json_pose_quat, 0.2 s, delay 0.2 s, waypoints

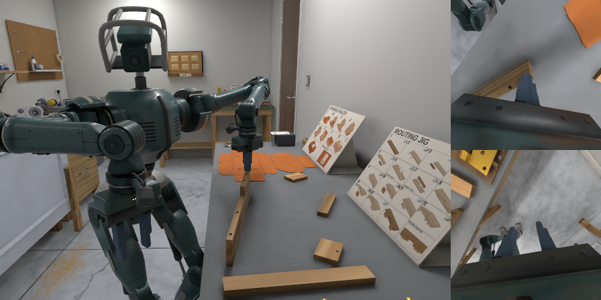R 468 -351 149, 0 -1 -100, -2 -100 1, 40. L 329 220 120, 0 0 -100, 28 96 0, 0. Base. Camera 913 -609 472, -62 74 -27, 77 64 -2
{"right": {"position": [0.468, -0.351, 0.149], "rotation": [0.005, 1.000, -0.011, -0.001], "gripper": 0.040}, "left": {"position": [0.329, 0.220, 0.120], "rotation": [0.001, 0.140, 0.990, 0.000], "gripper": 0.000}, "base": [0.000, 0.000, 0.000]}

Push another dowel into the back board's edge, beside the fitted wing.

{"right": {"position": [0.469, -0.351, 0.149], "rotation": [0.005, 1.000, -0.011, 0.001]}, "left": {"position": [0.330, 0.219, 0.132], "rotation": [0.004, 0.140, 0.990, 0.002]}}
